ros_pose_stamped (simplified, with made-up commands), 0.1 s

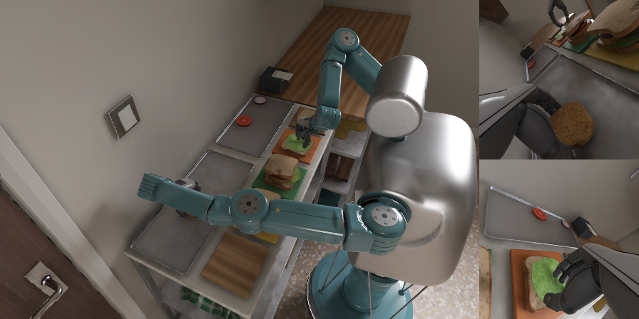R 401 -159 65, 2 -3 -100, 65 -76 4, 30, tips 15 24 124, 21 69 125, 4 70 126. L 656 250 25, 0 0 -100, 2 100 0, 70, tips 15 -2 124, 21 -88 125, 4 -87 125. Base. Camera 199 718 864, 34 -62 -71, -90 -44 -4
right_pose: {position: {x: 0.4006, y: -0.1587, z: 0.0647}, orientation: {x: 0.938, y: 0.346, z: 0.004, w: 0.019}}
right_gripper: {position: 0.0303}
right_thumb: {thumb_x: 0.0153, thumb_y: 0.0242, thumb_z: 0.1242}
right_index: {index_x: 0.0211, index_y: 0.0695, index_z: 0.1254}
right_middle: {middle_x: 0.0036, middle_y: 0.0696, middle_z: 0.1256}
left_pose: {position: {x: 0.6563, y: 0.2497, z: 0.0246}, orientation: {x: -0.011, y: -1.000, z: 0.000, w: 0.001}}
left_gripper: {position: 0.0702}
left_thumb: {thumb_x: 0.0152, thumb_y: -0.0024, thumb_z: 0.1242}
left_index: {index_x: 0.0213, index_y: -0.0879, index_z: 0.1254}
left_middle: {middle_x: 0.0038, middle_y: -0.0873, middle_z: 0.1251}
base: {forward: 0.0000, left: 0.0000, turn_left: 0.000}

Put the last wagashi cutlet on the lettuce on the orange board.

right_pose: {position: {x: 0.4005, y: -0.1588, z: 0.0648}, orientation: {x: 0.938, y: 0.346, z: 0.004, w: 0.019}}
right_gripper: {position: 0.0306}
right_thumb: {thumb_x: 0.0155, thumb_y: 0.0238, thumb_z: 0.1243}
right_index: {index_x: 0.0210, index_y: 0.0697, index_z: 0.1254}
right_middle: {middle_x: 0.0035, middle_y: 0.0695, middle_z: 0.1257}
left_pose: {position: {x: 0.6543, y: 0.2466, z: 0.0436}, orientation: {x: -0.011, y: -1.000, z: 0.001, w: 0.001}}
left_gripper: {position: 0.0550}
left_thumb: {thumb_x: 0.0156, thumb_y: -0.0066, thumb_z: 0.1244}
left_index: {index_x: 0.0212, index_y: -0.0859, index_z: 0.1255}
left_middle: {middle_x: 0.0038, middle_y: -0.0848, middle_z: 0.1252}
